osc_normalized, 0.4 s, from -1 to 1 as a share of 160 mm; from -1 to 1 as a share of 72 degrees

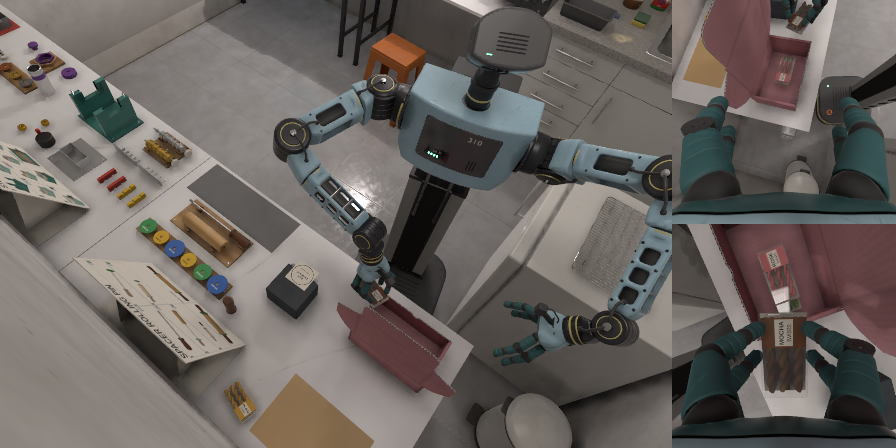R 442 -48 161, 17 29 -94, 84 -55 -1, 36, tips 19 -27 129, 19 26 130, -19 33 131, -19 -33 131. L 473 277 321, 6 -63 -78, -100 -1 -8, 112, tips 19 66 131, 19 -66 131, -19 -66 131, -19 66 131. Base. Camera 953 -18 1253, -51 -17 -84, -42 91 7

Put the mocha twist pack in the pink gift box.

[0.226, 0.504, -0.069, 0.004, -0.004, 0.164, 0.62, 0.000, 0.000, 0.000, 0.000, 0.000, 0.000, 0.000, 0.000, 0.000, 0.000, 0.000, 0.000, 0.000, 0.000, 0.000, 0.000, 0.000, 0.000, -1.00, 0.000, 0.000, 0.000, 0.000, 0.000, 0.000, 0.000, 0.000, 0.000, 0.000, 0.000, 0.000, 0.000, 0.000, 0.000]
